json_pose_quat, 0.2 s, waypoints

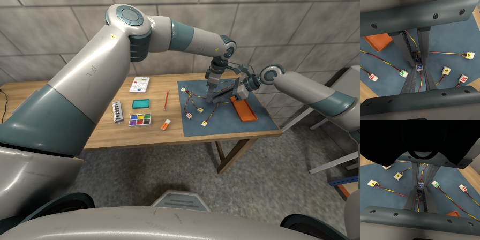R 639 -147 868, 21 65 -73, 95 -31 0, 20. L 650 -113 862, 1 4 -100, -95 31 0, 24. Base. Camera 131 4 1313, 62 5 -79, 8 -100 0
{"right": {"position": [0.639, -0.147, 0.868], "rotation": [0.214, -0.754, -0.546, -0.296], "gripper": 0.020}, "left": {"position": [0.650, -0.113, 0.862], "rotation": [0.017, -0.588, 0.808, 0.010], "gripper": 0.024}, "base": [0.000, 0.000, 0.000]}

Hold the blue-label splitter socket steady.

{"right": {"position": [0.643, -0.131, 0.869], "rotation": [0.224, -0.747, -0.544, -0.310], "gripper": 0.000}, "left": {"position": [0.642, -0.128, 0.863], "rotation": [-0.001, -0.585, 0.811, -0.001], "gripper": 0.000}}
